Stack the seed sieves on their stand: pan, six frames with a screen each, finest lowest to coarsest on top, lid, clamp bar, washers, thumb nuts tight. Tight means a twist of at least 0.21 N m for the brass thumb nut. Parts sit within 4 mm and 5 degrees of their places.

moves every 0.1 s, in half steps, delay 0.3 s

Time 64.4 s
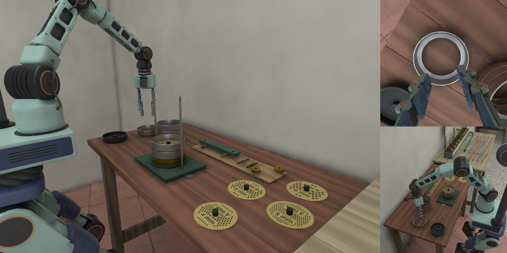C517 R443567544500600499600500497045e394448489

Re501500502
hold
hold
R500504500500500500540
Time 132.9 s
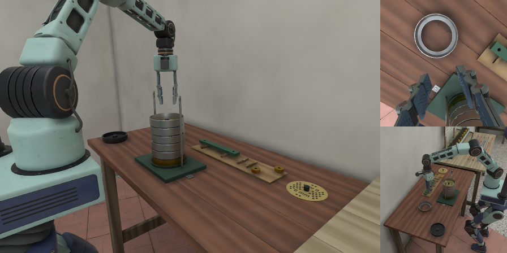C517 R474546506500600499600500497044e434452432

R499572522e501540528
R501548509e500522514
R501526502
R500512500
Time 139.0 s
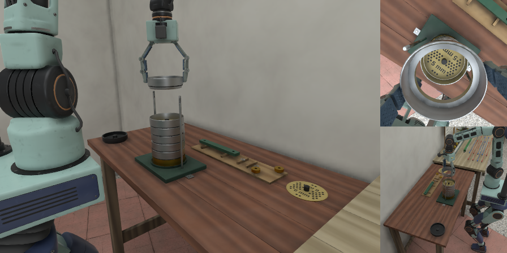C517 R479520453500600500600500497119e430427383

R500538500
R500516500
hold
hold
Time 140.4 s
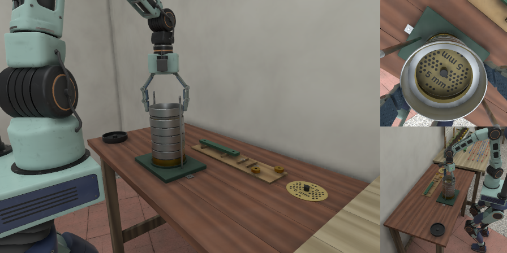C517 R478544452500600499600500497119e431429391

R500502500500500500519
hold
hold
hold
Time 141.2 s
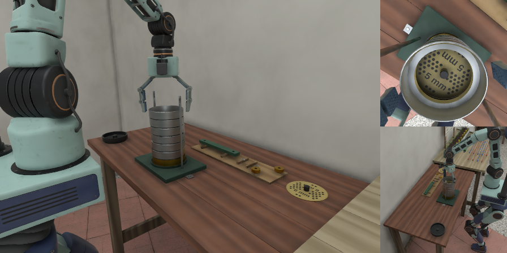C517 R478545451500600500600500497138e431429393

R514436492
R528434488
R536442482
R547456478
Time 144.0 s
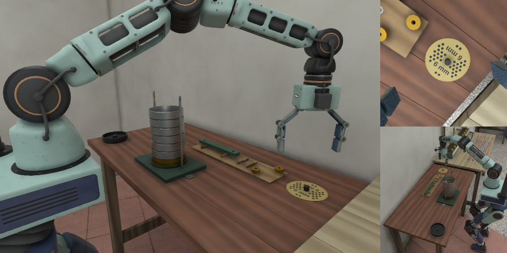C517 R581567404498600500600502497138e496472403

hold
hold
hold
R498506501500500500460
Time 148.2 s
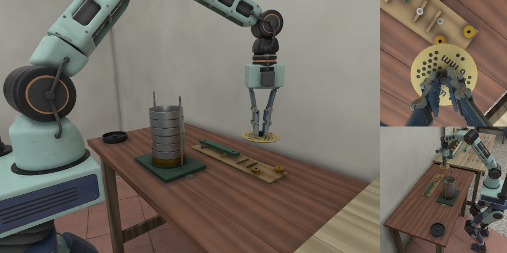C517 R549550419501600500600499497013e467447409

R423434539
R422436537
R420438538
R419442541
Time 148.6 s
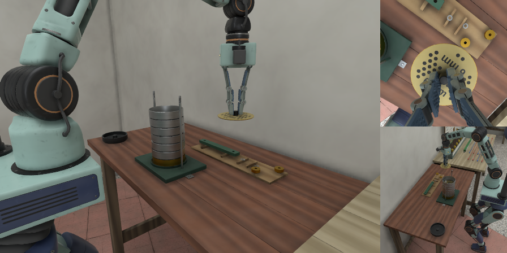C517 R531536427501600500600499497013e451437403

R417448540
R413454542
R412462543
R412474543
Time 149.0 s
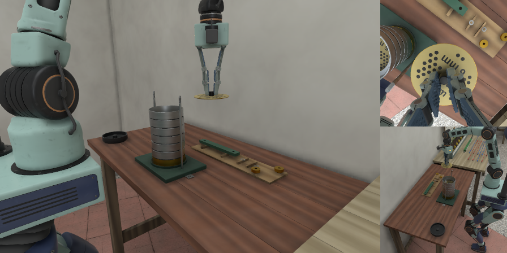C517 R513523435501600500600499497013e439430393

R421490540
R431506536
R443528529
R457546522
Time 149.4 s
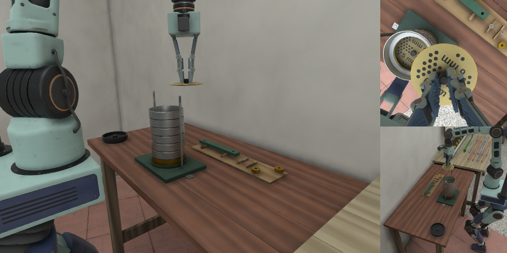C517 R494514444501600500600499497013e432427383

R472562515
R482568509
R490554504
R497534502
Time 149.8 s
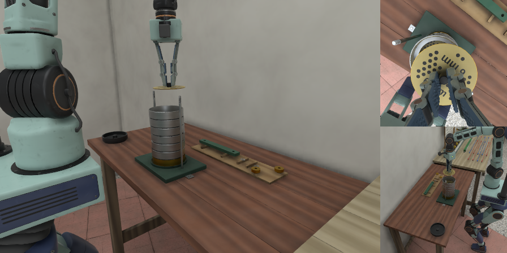C517 R481520451500600499600500497013e430427382

R500516500
hold
hold
hold
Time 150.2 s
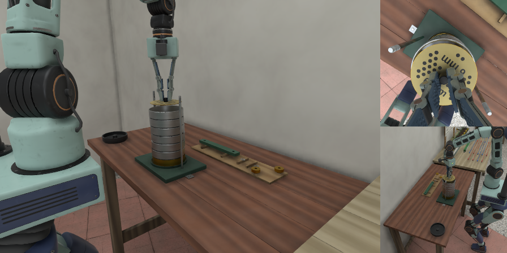C517 R478532452500600500600500497013e430428386

R501512502
R501524502
R499536503e497504521
R500542500e496506524
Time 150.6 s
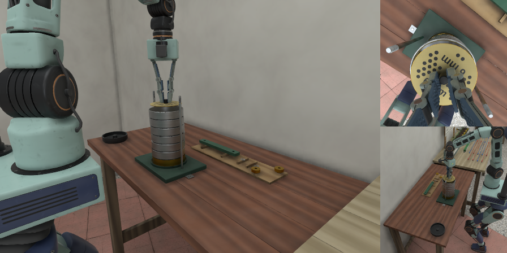C517 R478532452500600500600500497013e431428386

R500534500
R500520500
hold
R500502500
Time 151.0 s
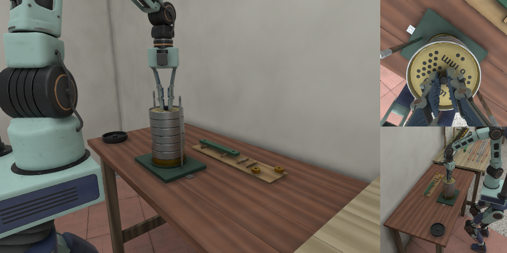C517 R478540452500600500600500497013e430429391

hold
hold
R500500500500500500532
hold
hold
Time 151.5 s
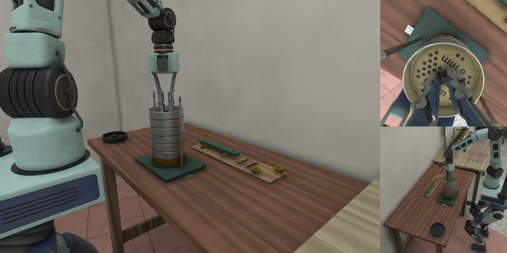C517 R478542452500600500600500497013e430429392

hold
hold
hold
R500494500
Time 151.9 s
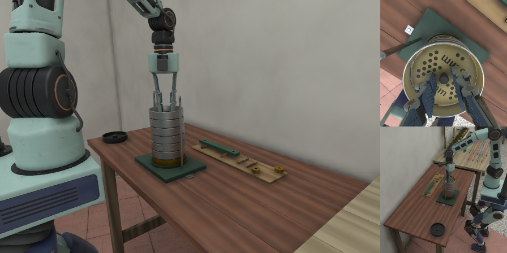C517 R478542452500600500600500497034e430429392

R500482500
R498462501
R495440503
R487428510
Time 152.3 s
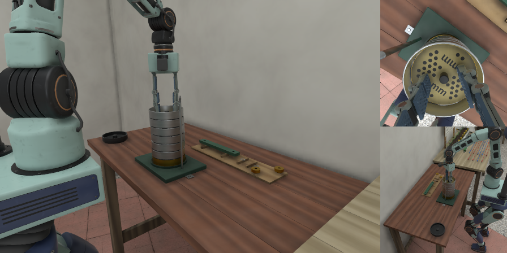C517 R478542452500600500600500497045e430429392

R481432519
R473444529
R466454536
R456470544
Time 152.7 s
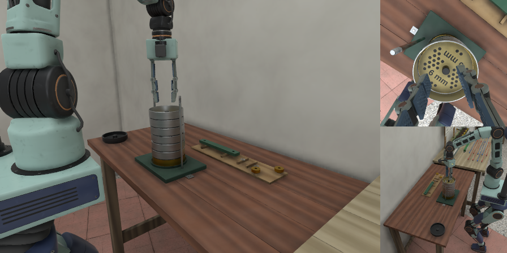C517 R477530453500600500600500497045e430428386

R448484553
R440498563
R433508570
R430518572
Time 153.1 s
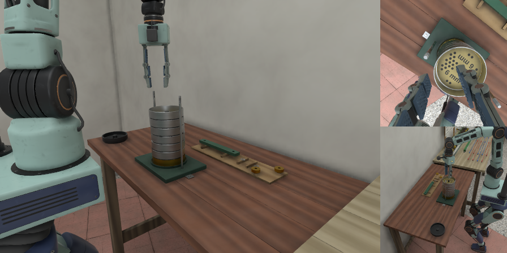C517 R469520461500600500600500497045e428428386

R430528572
R431538571e474518556
R433544570
R435550566
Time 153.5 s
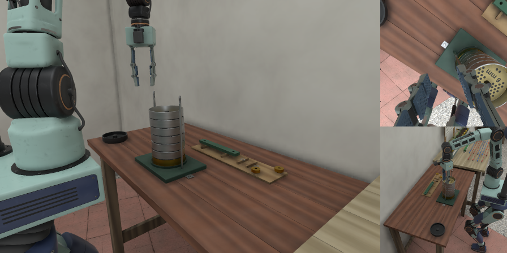C517 R455521475500600499600500497045e426430395

R439556561
R439560561
R441564560
R444564558
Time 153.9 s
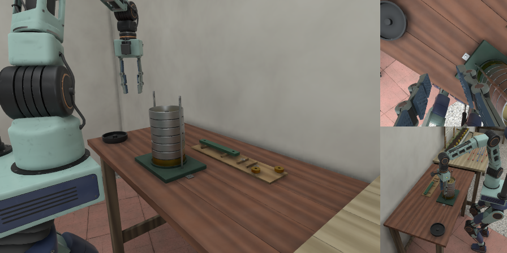C517 R439531490500600499600500497045e420435409

R443566559
R443566559
R443566559e470556554
R443566559e469560552
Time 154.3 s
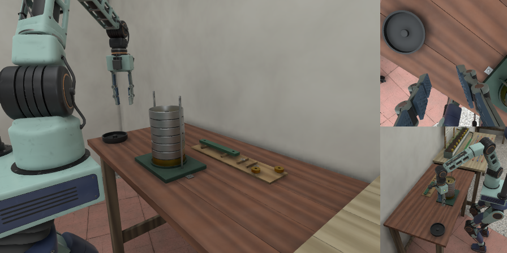C517 R426545503500600499600500497045e415444422

R444566558
R454568550
R467572535
R482562521
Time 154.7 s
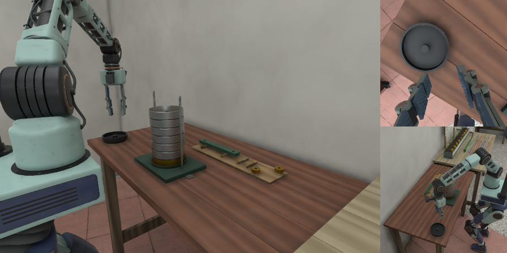C517 R413559516500600499600500497045e409456435

R495542510
R499522503
R500510500
hold
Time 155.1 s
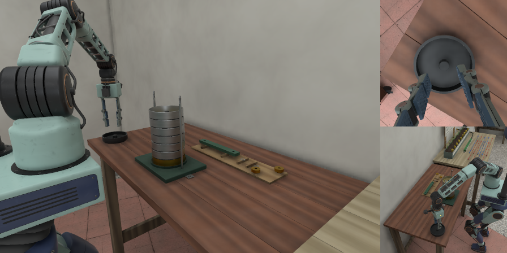C517 R405574524500600499600500497045e405469444

hold
hold
R503508498500500500496
R506520499
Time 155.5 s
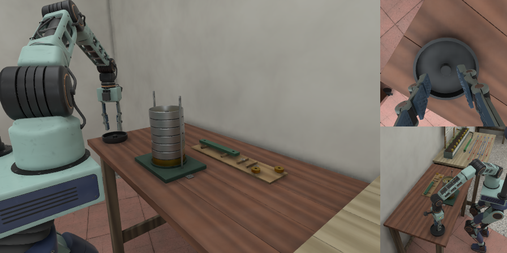C517 R405578524500600499600500497045e405470445

R504536500
R502544499
R502538499
R502524499
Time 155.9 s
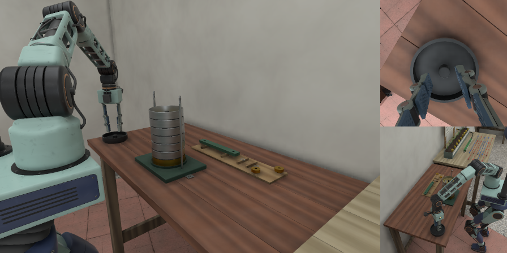C517 R406581524500600500600500497041e405471445

hold
R500502500
hold
hold
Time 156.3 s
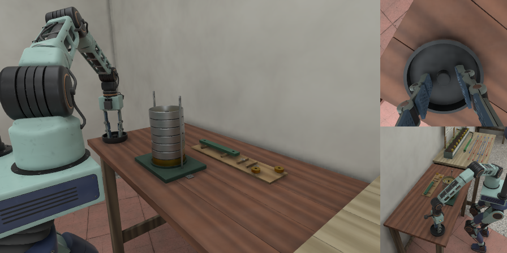C517 R406588524500600499600500497041e405475447

R500500500500500500460
hold
hold
hold
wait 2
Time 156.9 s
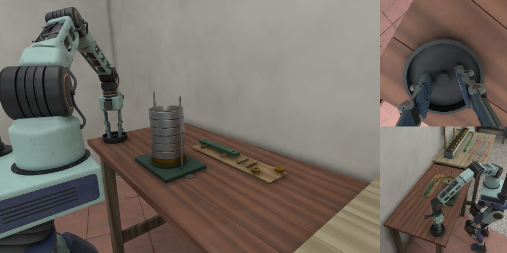C517 R406588524500600499600500497036e405475447

R500494500
R500484500
R502464499
R506444494
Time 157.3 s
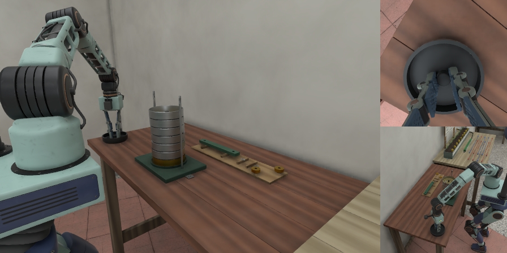C517 R406588524500600499600500497021e405475447

R515426483
R532416468e508438460
R544414456
R546418450
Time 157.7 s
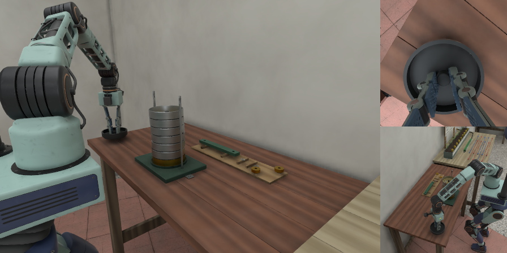C517 R406580524500600500600500497020e406470445

R550420448
R550418448
R550420448
R550420448
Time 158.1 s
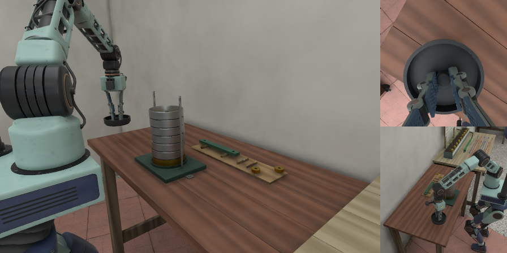C517 R415562515500600500600500497020e409455435

R550420448
R550418448
R550420448
R552422447
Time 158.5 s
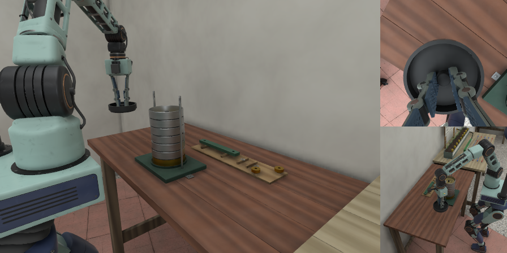C517 R426544504500600500600500497020e415443422

R553424446
R556430442
R559438440
R563446435
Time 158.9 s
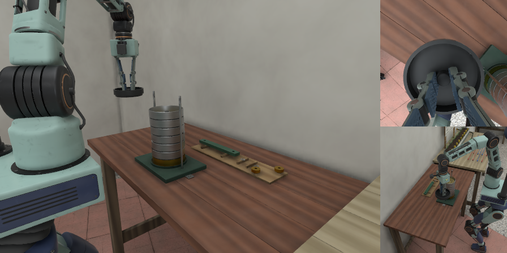C517 R437526492500600500600500497020e420435408

R566456433
R567466430
R567478430
R563490435
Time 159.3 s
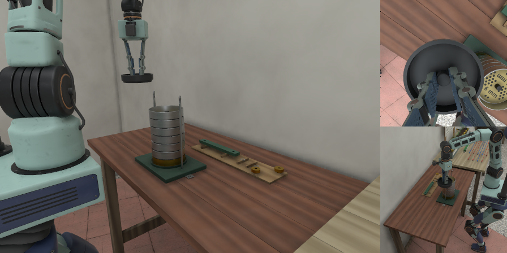C517 R451512479500600500600500497020e425430395

R561504439499502498500
R553516446
R544532456
R534546464
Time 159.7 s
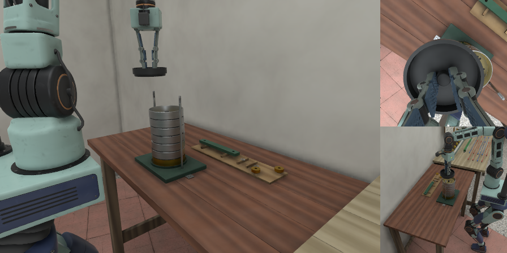C517 R465507464499600500600501497020e428427385

R525558475
R517568482
R510562489
R505544497
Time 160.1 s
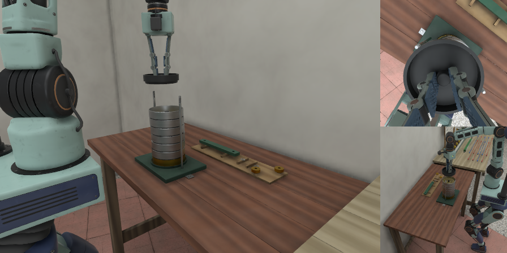C517 R476514454500600500600500496020e430427381

R500524500
hold
hold
hold
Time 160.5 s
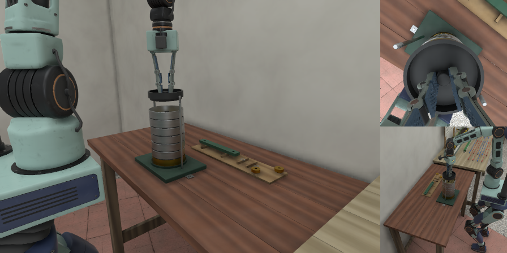C517 R478527451500600500600500496020e430427384

hold
R500510500
R500522500
R501528502
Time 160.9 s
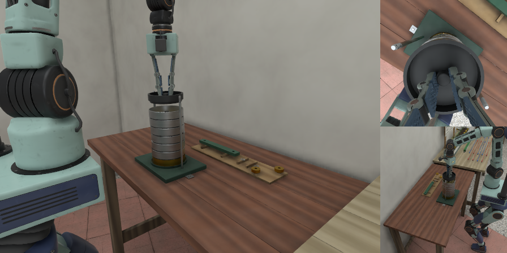C517 R478528451500600500600500496020e430427384

R500528500e494504518
R500524500
R498518501
hold
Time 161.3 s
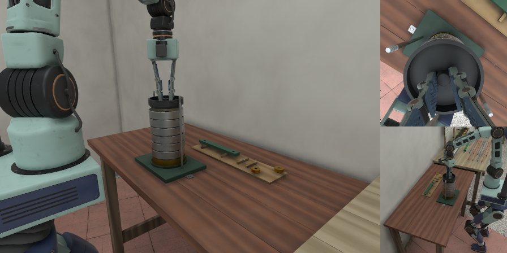C517 R478533452500600500600500496020e431428386

R500502500
hold
hold
R500500500500498500525
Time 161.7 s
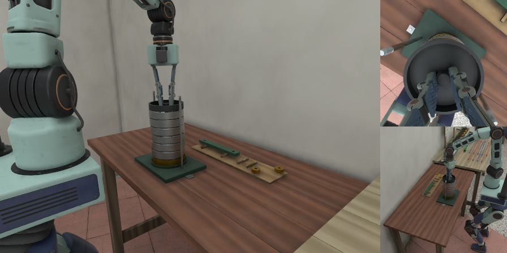C517 R478536452500600500600500496020e430428388

hold
hold
hold
hold
hold
